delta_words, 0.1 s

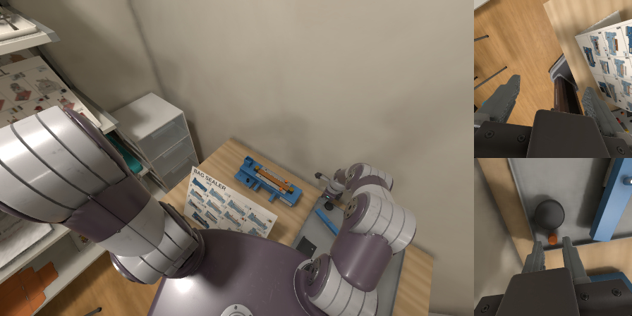R 457 858 376, 0 100 0, -64 0 -77, 29. L -349 515 242, -1 100 0, 96 0 27, 94. Base. Camera 906, 0 80 60, 100 0 0

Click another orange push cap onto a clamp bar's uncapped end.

R right 1 down 16 tipaway 0 L right 0 tipaway 0 B500500500
